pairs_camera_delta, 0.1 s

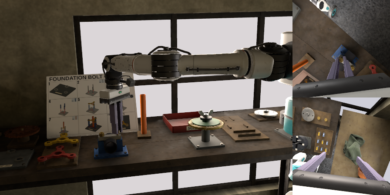R 1001 -186 1323, 3 97 22, 97 -8 22, 128. L -113 126 1145, 3 97 22, -53 21 -82, 16. Base. Camera 471, -3 -97 -22

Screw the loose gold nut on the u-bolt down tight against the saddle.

R: position x=+0 y=+0 z=+0 | L: position x=+0 y=+0 z=+1 rotation rx=+0.9 ry=+28.2 rz=+6.5 grip=-16 | base forward=+0 left=+0 turn_left=+0.0
